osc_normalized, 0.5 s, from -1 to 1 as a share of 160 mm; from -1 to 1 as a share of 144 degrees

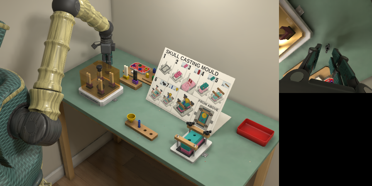R 833 -36 77, 0 0 -100, 91 41 0, 34. Base. Camera -669 -1052 1230, 70 38 -60, 47 -88 0

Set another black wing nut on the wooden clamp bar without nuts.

[0.030, 0.063, -0.109, 0.001, -0.002, -0.001, 0.39, 0.000, 0.000, 0.000]
